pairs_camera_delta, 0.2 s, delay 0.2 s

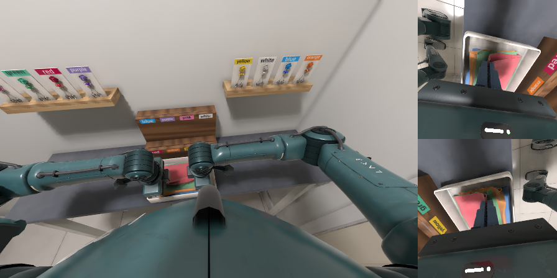R -27 152 533, -3 51 86, 12 85 -50, 3. L -171 166 517, -2 50 87, -14 -86 49, 3. Base. Head 0 48. Camera 543, 0 -67 -74

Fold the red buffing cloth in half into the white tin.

R: position x=+1 y=+6 z=+0 rotation rx=+0.3 ry=+0.0 rz=+0.0 grip=-3 | L: position x=+1 y=+6 z=+0 rotation rx=+0.4 ry=+0.0 rz=+0.1 grip=-3 | base forward=+0 left=+0 turn_left=+0.0 | head pan=-0.1 tilt=-0.1
